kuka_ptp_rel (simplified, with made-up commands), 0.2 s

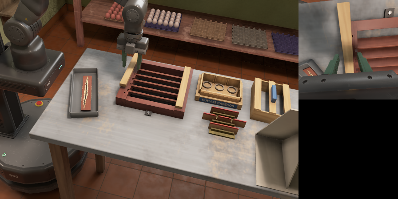R joints 0 32 84 -3 65 -88, 550 -77 59, 0 -4 -100, 100 -2 0, 46. Torso joints 347. Base. Camera 766 -1039 808, -10 72 -69, 98 21 8

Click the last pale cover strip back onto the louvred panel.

PTP_REL {A1 0.00, A2 -0.03, A3 -0.01, A4 0.00, A5 0.05, A6 0.00}
GRIP(6.2)
